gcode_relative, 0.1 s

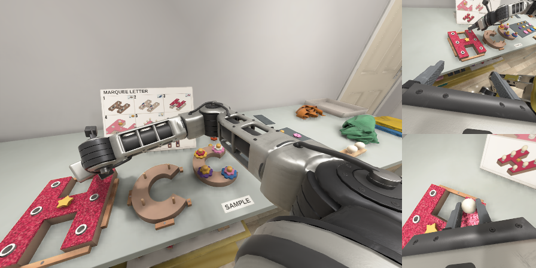R 572 -43 71, 73 9 -68, 12 -99 0, 31. L 348 326 221, 41 -72 -56, -87 -50 0, 110. Base. Head -44 32. Camera 105 -62 403, 61 -59 -52, -70 -72 0

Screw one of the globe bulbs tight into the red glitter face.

T1 G91 G1 X-0.4 Y0.2 Z-0.8 A0.0 B0.0 C0.0 S28.9
